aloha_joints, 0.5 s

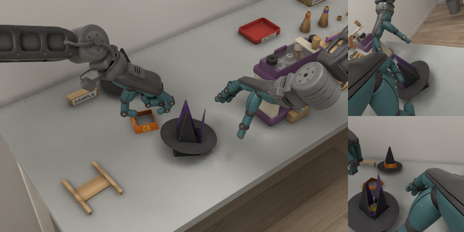R joints -33 47 -73 100 86 53 -27, 6 -107 96, 14 49 -86, 99 -8 11, 96, tips 15 -9 124, 21 103 125, 4 103 126, -12 103 121. L joints 4 50 -81 115 -133 37 126, 73 70 108, -2 -5 -100, 34 94 -5, 27, tips 16 -18 106, 17 -75 108, 6 -44 74, -10 -41 66. Torso joints 701. Base. Camera -629 335 826, 65 -31 -69, -43 -90 0
[0.069, 0.869, -1.406, 2.015, -2.328, 0.638, 2.205, 0.28, 0.016, -0.018, 0.106, 0.017, -0.075, 0.108, 0.006, -0.044, 0.074, -0.010, -0.041, 0.066, -0.582, 0.813, -1.279, 1.753, 1.502, 0.920, -0.471, 1.00, 0.015, -0.009, 0.124, 0.021, 0.103, 0.125, 0.004, 0.103, 0.126, -0.012, 0.103, 0.121, 0.701, 0.000, 0.000, 0.000]

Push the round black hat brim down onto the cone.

[0.081, 0.861, -1.391, 2.022, -2.302, 0.674, 2.230, 0.28, 0.016, -0.017, 0.106, 0.017, -0.075, 0.107, 0.006, -0.044, 0.074, -0.010, -0.041, 0.065, -0.565, 0.659, -1.258, 1.667, 1.536, 0.910, -0.535, 1.00, 0.015, -0.010, 0.124, 0.021, 0.103, 0.125, 0.004, 0.103, 0.126, -0.012, 0.103, 0.121, 0.701, 0.000, 0.000, 0.000]
